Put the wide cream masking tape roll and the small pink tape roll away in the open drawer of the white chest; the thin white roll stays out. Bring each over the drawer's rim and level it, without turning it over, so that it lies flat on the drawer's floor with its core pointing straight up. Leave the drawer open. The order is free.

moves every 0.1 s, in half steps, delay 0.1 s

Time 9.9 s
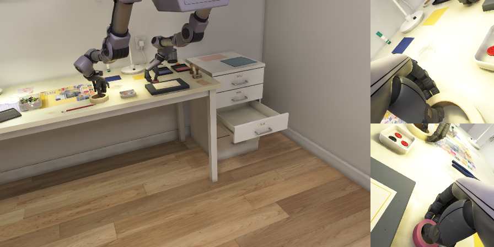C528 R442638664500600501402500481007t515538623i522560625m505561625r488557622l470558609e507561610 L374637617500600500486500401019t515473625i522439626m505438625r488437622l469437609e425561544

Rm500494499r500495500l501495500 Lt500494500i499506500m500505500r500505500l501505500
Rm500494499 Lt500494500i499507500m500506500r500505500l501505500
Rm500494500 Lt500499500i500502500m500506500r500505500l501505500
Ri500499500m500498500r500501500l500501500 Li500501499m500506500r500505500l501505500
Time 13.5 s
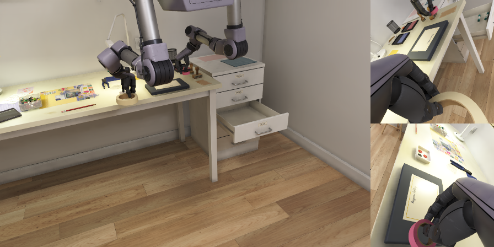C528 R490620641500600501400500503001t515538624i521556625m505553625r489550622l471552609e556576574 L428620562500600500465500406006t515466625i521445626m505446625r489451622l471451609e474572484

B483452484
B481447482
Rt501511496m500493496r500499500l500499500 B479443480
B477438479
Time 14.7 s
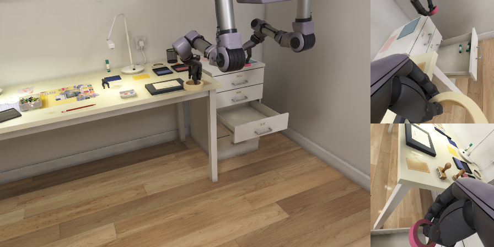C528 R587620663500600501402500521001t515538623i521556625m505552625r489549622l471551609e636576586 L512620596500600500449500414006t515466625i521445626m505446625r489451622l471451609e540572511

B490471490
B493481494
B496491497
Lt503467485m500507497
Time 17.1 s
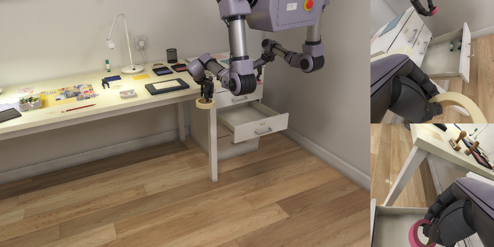C528 R601648665500600501403500523001t515538623i521556625m505552625r489549622l471551609e651603586 L524648600500600500447500415006t515466625i521445626m505445625r489451622l471451609e553598514

R500540500e500542500 L500540500e500542500
R500540500e500542500 L500540500e500542500
R500542500e500544500 L500542500e500544500
R500544500e500544500 L500544500e500544500
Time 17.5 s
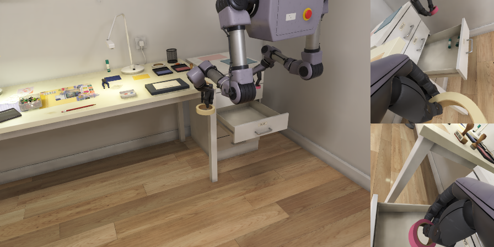C528 R601658665500600501403500523001t515538623i521556625m505552625r489549622l471551609e651612586 L524658600500600500447500415006t515466625i521445626m505445625r489451622l471451609e553608514

R500542500e500542500 L500542500e500542500
R500542500e500542500 L500540500e500542500
R500542500e500540500 L500540500e500540500
R500540500e500542500 L500540500e500542500
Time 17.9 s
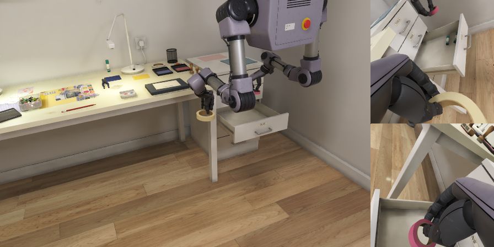C528 R601667665500600501403500523001t515538623i521556625m505552625r489549622l471551609e651621586 L524667600500600500447500415006t515466625i521445626m505445625r489451622l471451609e553617514

R500540500e500542500 L500540500e500542500
R500538500e500542500 L500538500e500542500
R500528500e500540500 L500528500e500540500
R500520500e500530500 L500518500t505467485r500505498e500530500
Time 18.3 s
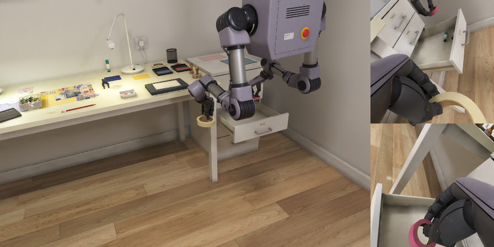C528 R601676665500600501403500523001t515538623i521556625m505552625r489549622l471551609e651630586 L524676600500600500447500415006t515466625i521445626m505445625r489451622l471451609e553626514

Re500514500 L500510500e500514500
hold
hold
hold
R500522511500502500500
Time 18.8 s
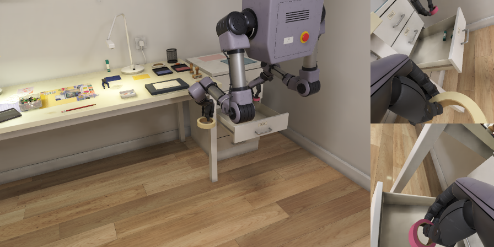C528 R601677665500600501403500523001t515538623i521556625m505552625r489549622l471551609e651634586 L524677600500600500447500415006t515466625i521445626m505446625r489451622l471451609e553630514

R500546522498506501500
R499568530498508501500
R500580532500508500500
R499590530502508499500
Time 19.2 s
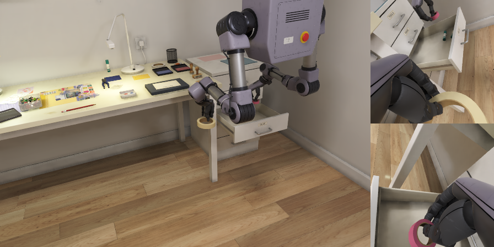C528 R601684668500600500403500526001t515538623i521556625m505552625r489549622l471551609e651634590 L524677600500600500447500415006t515466625i521445626m505446625r489451622l471451609e553630514

R499596529502508499500
R499598524502508499500
R501600519
R501596513500504500500
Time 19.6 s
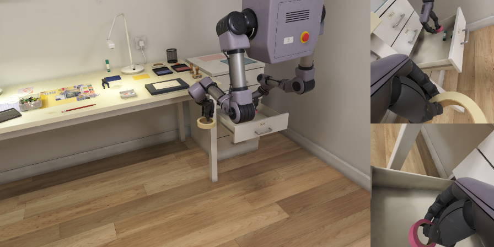C528 R601706675500600499405500532001t515538623i521556625m505552625r489549622l471551609e648634597 L524677600500600500447500415006t515466625i521445626m505446625r489451622l471451609e553630514

R499592509
R500582504502502499500
R499566503
R500546500
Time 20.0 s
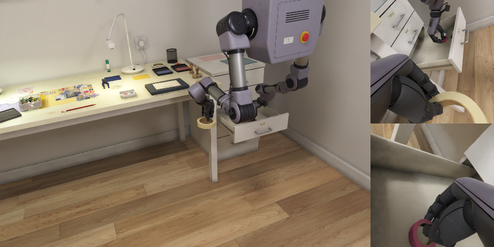C528 R601726677500600499406500534001t515538623i521556625m505552625r489549622l471551609e643633608 L524677600500600500447500415006t515466625i521445626m505446625r489451622l471451609e553630514

R500532500
R500516500
R500504500
hold
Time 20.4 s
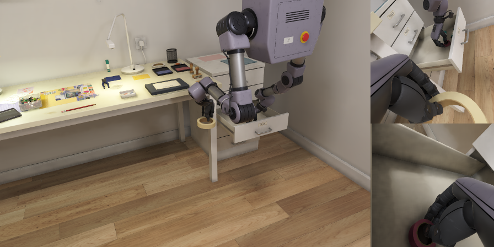C528 R601733677500600500406500534001t515538623i521556625m505552625r489549622l471551609e640631614 L524677600500600500447500415006t515466625i521445626m505446625r489451622l471451609e553630514

hold
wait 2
R498500501t500510497i500494498
hold
hold
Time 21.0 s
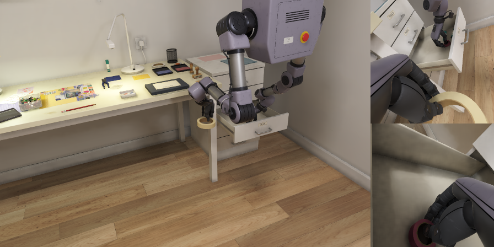C528 R601733677500600500406500534001t515538623i521556625m505552625r489549622l471551609e639631614 L524677600500600500447500415006t515466625i521445626m505446625r489451622l471451609e553630514

hold
R500502500
R500506500
R500510500
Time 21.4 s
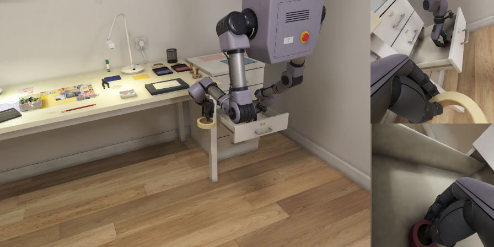C528 R601734677500600500406500534001t515538624i521555624m505552625r489549622l471551609e639631614 L524677600500600500447500415006t515466625i521445626m505446625r489451622l471451609e553630514

R500512500
R500510500
R500498500
R499498498
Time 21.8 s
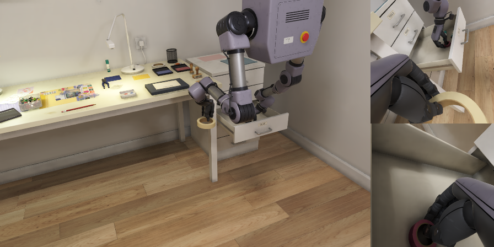C528 R600735678500600500406500534001t515537624i521555624m505552624r489549622l471551609e638630616 L524677600500600500447500415006t515466625i521445626m505446625r489451622l471451609e553630514

Rt501512496
hold
hold
hold
